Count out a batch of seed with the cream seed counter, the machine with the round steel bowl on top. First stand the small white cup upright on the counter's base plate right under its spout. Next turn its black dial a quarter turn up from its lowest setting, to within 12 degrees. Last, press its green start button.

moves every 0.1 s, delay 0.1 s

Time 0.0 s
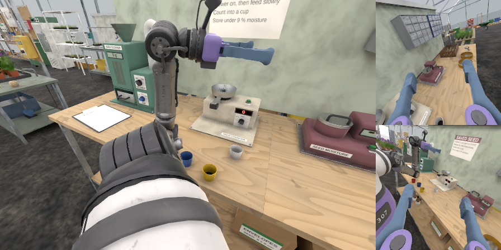C533 R582529236470512595595499530100e582596156 L540513343600509498498503400100e478586360

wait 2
L501500499
L503499497501501500500
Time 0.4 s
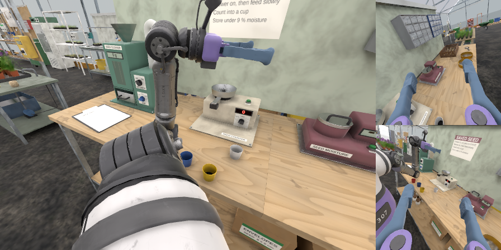C533 R582529236470512595595499530100e582596156 L540513343600509498498503400100e478586361

L506498495502502501500
L508497494503503501500
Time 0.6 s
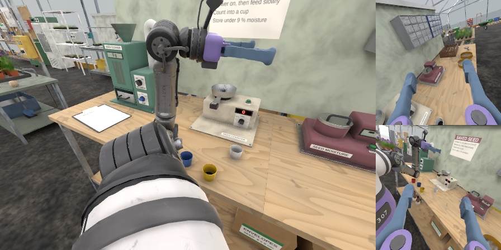C533 R582529236470512595595499530100e582596156 L541512342600509497497504400100e478585361

L509497492503503501500e504493504
L511497490503503501500e505492505
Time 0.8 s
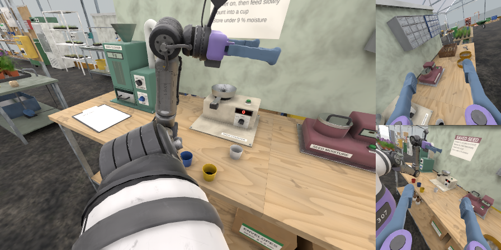C533 R582529236470512595595499530100e582596156 L543512341599510495495506400100e477584362

L513497488504504501500e503490506
L515497486505505502500e502488507
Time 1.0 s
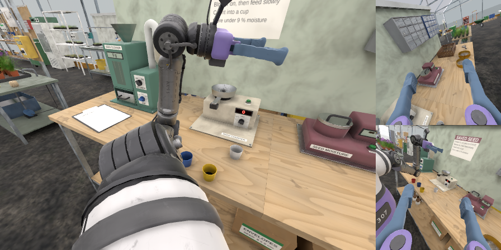C533 R582529236470512595595499530100e582596156 L545511339599512493492508401100e479582363

L516498485506505502500e502486507
L516499484506505502500e502485506
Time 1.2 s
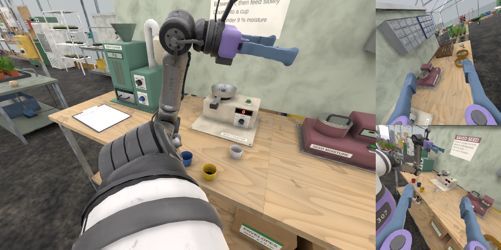C533 R582529236470512595595499530100e582596156 L549510335599514490488512401100e479579364

L518501484506505503500e501484507
L519502484506505504500e500483508
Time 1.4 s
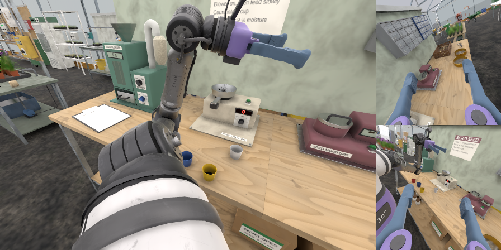C533 R582529236470512595595499530100e582596156 L552510332598516487484517403100e479575366

L519505483506506504500e500481506
L519507484506505504500e498481506
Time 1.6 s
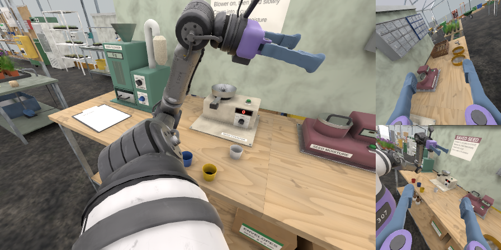C533 R582529236470512595595499530100e582596156 L557511328597520484480521404100e479571368

L519509486506504504500e497480505
L519512487506504505500e495479505
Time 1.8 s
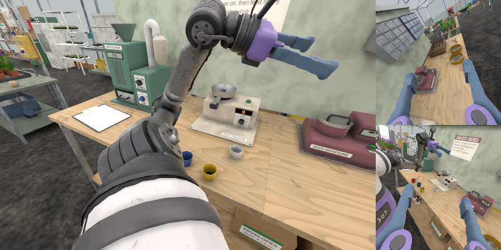C533 R582529236470512595595499530100e582596156 L561513325595524482476525406100e479566369

L518515489506504506500e495478504
L517517492506503506500e492478504
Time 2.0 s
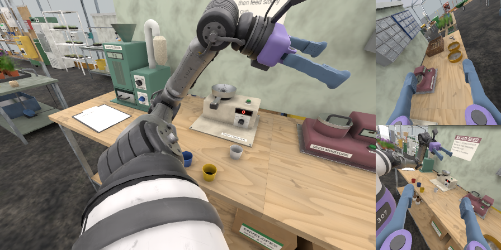C533 R582529236470512595595499530100e582596156 L566517321593530480471528409100e477559371

L517520496506502506500e490478503
L516523500505501506500e487480502
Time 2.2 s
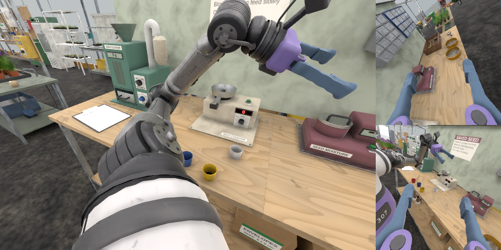C533 R582529236470512595595499530100e582596156 L570521320591536480468531410100e475554371

L514524504504500506500e485480501
L511526508504498506500e484480500
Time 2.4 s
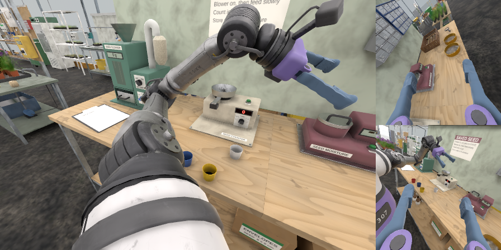C533 R582529236470512595595499530100e582596156 L573525321590539481467532411100e473552371

L509528512503497507500e484481499
L507530517502497507500
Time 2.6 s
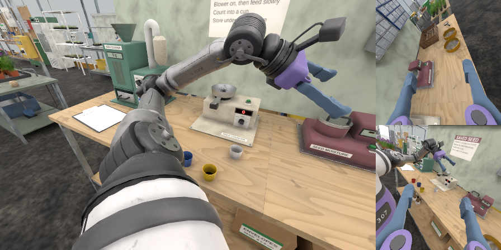C533 R582530236470512595595499530100e582596156 L575531323588544484467533412100e470548371

L504531521502496506500e478484496
L500532524501495506500e478484496
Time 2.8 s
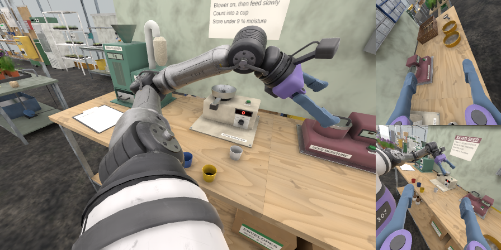C533 R582530236470512595595499530100e582596156 L577539327586549487468533411100e466545371

L497532527500495506500e477483493
Re501500501 L494531529499494505500e477491493
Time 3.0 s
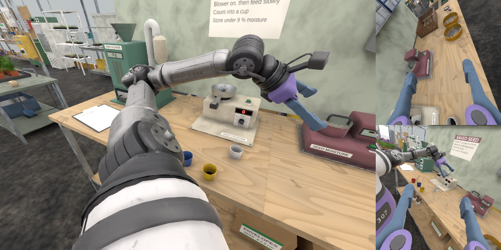C533 R582529236470512595595500530100e582596156 L576545333584553490470532410100e461540370

L490531531499493504500e477494492
L487534533498492504500e476497491
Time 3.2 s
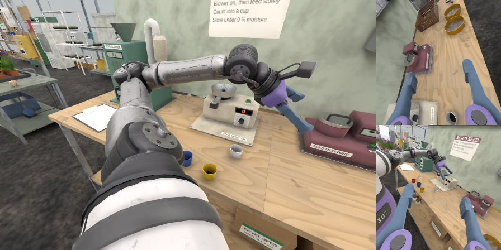C533 R582529236470512595595500530100e583596156 L575551339583555493473531409100e456537368

L484535532497492505500e478496490
L483533530496492504500e478499490
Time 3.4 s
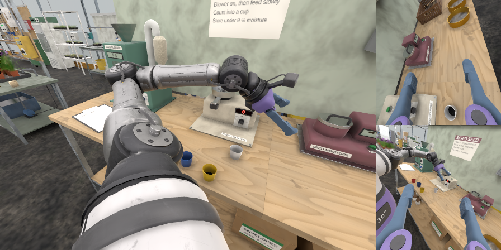C533 R582529236470512595595499530100e582596156 L572559346582557497477528407100e451537366

L481533528496492503500e479499489
L479531526496492502500e477500488
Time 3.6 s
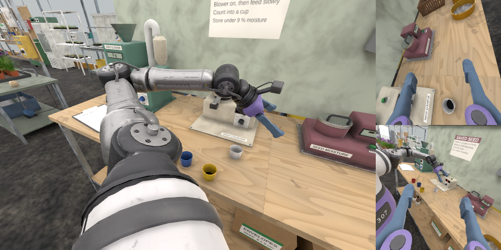C533 R582529236470512595595499530100e582596156 L567568354580560501484524404100e443536362

L477530524495492502500e480504488
L477529521495492502500e479505488
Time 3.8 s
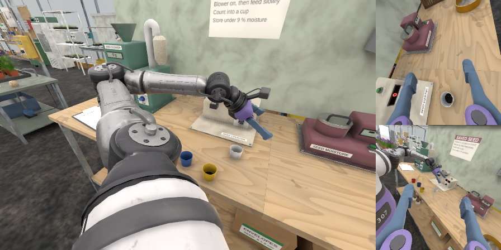C533 R582529236470512595595499530100e582596156 L563572358580560503488521403100e441536361

L478529518495493501500e481504488
L478528515495493501500e484507489
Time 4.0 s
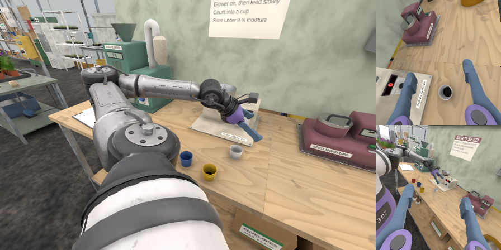C533 R582529236470512595595499530100e582596156 L558579363579561505493517402100e436537358

L479526512495493500500e485507489
L480525510495494500500e485507489
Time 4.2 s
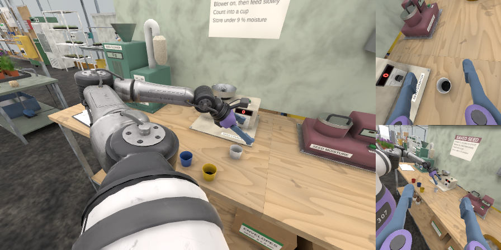C533 R582530236470512595595499530100e582597156 L554586366578562507499513401100e432540356

L481524508495494500500e486510489
L484520506496495500500e487509490
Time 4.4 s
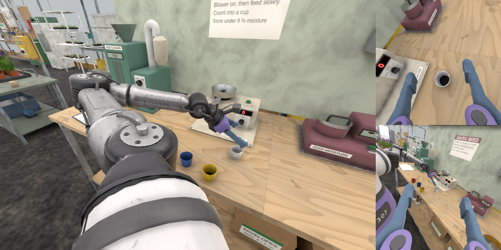C533 R582529236470512595595500530100e582596156 L548592368578562509504508400100e427541352

L485518503496496500500e491505492
L487517502496496500500e491505493
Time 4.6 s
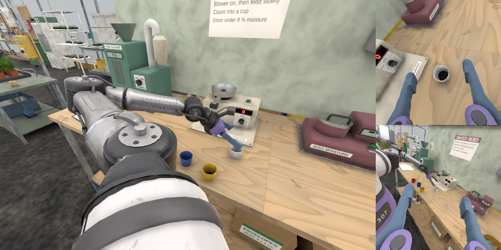C533 R582529236470512595595500530100e582596156 L546595369578562509507506400100e426542351

Re500501501 L489515501497496500500e493505493
L491512501497497499500e495504494
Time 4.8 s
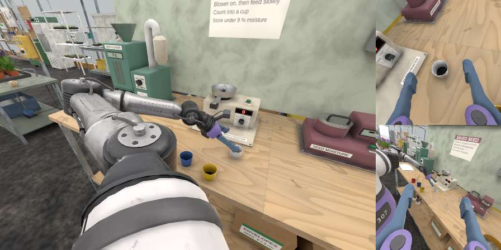C533 R582529236470512595595499530100e583596156 L543598369578562510510503401100e424543349

L493509500498498499500e495502495
L495507500498498500500e497503497
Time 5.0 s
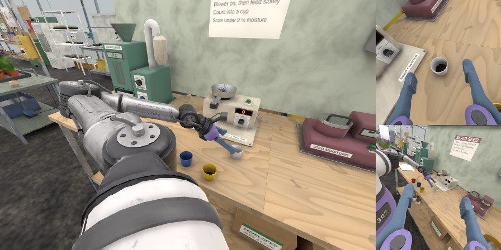C533 R582529236470512595595499530100e582596156 L541602370578561510512501401100e423545347

L498504500e497503498
L499502500
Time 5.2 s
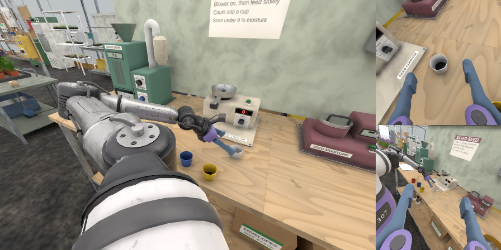C533 R582529236470512595595499530100e582596156 L540602370578562510513500401100e422545347

hold
hold
hold
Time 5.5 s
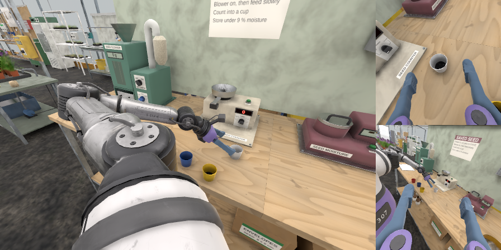C533 R582529236470512595595499530100e582596156 L540603370578562510513500401100e422545347

L506506501500500500495
L513513502500500500485
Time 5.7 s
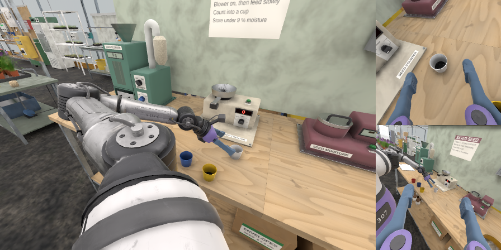C533 R582529236470512595595499530100e582596156 L540603370578562510513500401100e422545347

L518521503
L521524504500500500491
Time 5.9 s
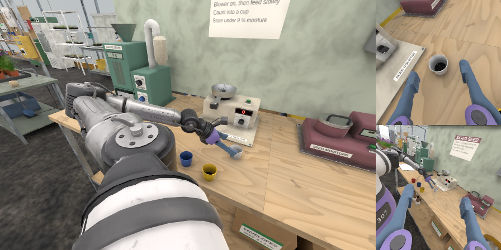C533 R582529236470512595595499530100e582596156 L545608370578562510513500401085e427547352

L519522503
L515518502500500500497
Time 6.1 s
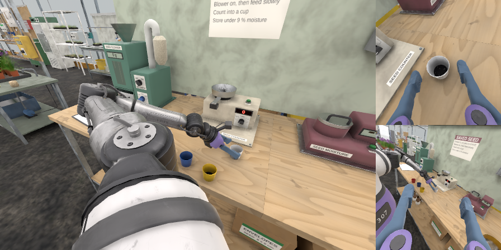C533 R582529236470512595595499530100e582596156 L549612371578562510513500401079e430548354

L511513501
L508509501
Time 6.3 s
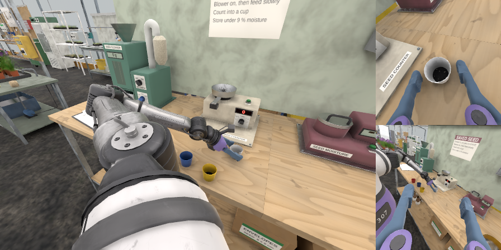C533 R582529236470512595595499530100e582596156 L551616371578562510513500401076e434550357

L504505501
hold
